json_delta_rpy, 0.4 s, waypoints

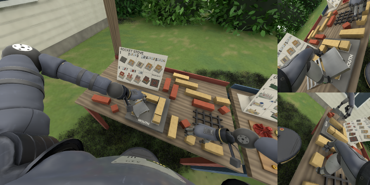R 303 -277 872, 0 0 -100, 32 95 0, 66, tips 15 6 124, 24 87 125, 6 87 125, -10 40 66, -22 39 60. L 411 85 949, 0 1 -100, -68 73 1, 83, tips 15 2 124, 24 -96 125, 7 -96 125, -10 -42 56, -22 -42 51. Base. Camera 123 16 1466, 59 12 -80, 21 -98 0

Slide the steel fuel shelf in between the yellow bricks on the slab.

{"right": {"position": {"x": -0.1, "y": -0.3, "z": 0.3}, "rotation": {"roll": 0.0, "pitch": -0.1, "yaw": 0.0}, "thumb": {"thumb_x": 0.3, "thumb_y": -0.1, "thumb_z": 0.0}, "index": {"index_x": 0.0, "index_y": 0.5, "index_z": 0.0}, "middle": {"middle_x": 0.0, "middle_y": 0.5, "middle_z": 0.0}, "ring": {"ring_x": 0.0, "ring_y": -0.1, "ring_z": 0.0}, "little": {"little_x": 0.2, "little_y": 0.0, "little_z": 0.0}}, "left": {"position": {"x": -39.8, "y": -33.7, "z": -13.7}, "rotation": {"roll": -0.1, "pitch": 0.4, "yaw": -31.7}, "grip": 0.71, "thumb": {"thumb_x": 4.0, "thumb_y": -51.0, "thumb_z": -8.0}, "index": {"index_x": -1.9, "index_y": 29.0, "index_z": -1.0}, "middle": {"middle_x": -1.2, "middle_y": 25.4, "middle_z": -3.1}, "ring": {"ring_x": -1.0, "ring_y": -1.0, "ring_z": 0.0}, "little": {"little_x": 0.3, "little_y": 0.0, "little_z": 0.0}}, "base": {"forward": 0.2, "left": 0.0, "turn_left": 0.0}}
